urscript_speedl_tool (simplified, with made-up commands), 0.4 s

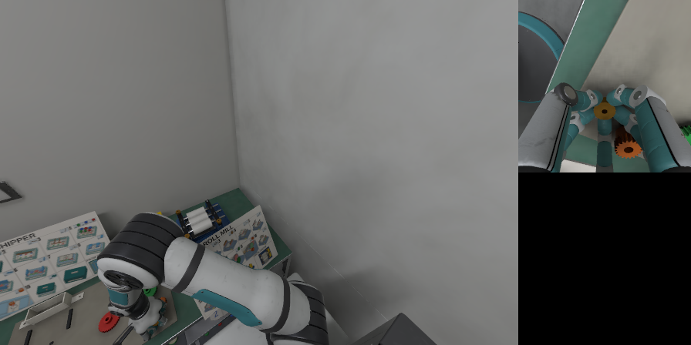R -404 882 192, 0 100 0, -17 0 99, 19, tips 0 -18 145, 17 -5 146, 10 15 146, -10 14 146, -16 -6 146. Base. Camera 905, 0 60 80, 100 0 0

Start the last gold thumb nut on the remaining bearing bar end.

speedl(in_tool([-0.001, 0.001, -0.033, 0.00, 0.00, 0.00]), a=5)
rq_move(247)
set_thumb([0.000, 0.000, 0.000])
set_index([0.000, 0.000, 0.000])
set_middle([0.000, 0.000, 0.000])
set_ring([0.000, 0.000, 0.000])
set_little([0.000, 0.000, 0.000])
set_base([0.000, 0.000, 0.000])
